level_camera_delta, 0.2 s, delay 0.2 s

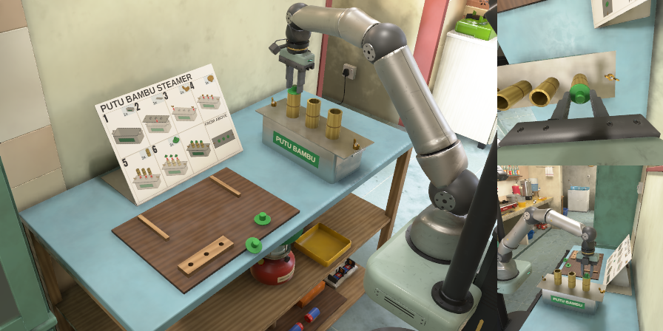R 157 679 1432, 1 100 1, -63 0 78, 36. Camera 896, 1 57 82, 100 -2 0

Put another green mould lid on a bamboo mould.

R499477495500498500500
